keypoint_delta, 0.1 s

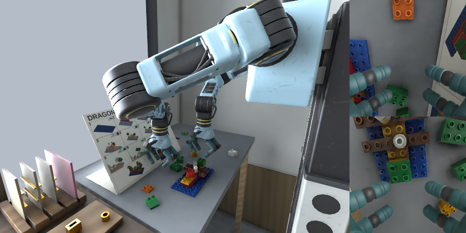R 119 358 699, 0 100 0, -77 0 64, 41, tips 19 -29 113, 19 28 113, -19 28 113, -19 -28 113. L -56 370 636, 0 100 0, -85 0 52, 40, tips 19 28 112, 19 -28 112, -19 -28 112, -19 28 112. Base. Camera 421, 0 26 97, 100 0 0

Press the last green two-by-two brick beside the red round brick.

R500496551476501487524501513t500500500i500500499m500499500r500501500 L503500504508499503493499498t500501500i500500500m500500500r500500500 B500500500
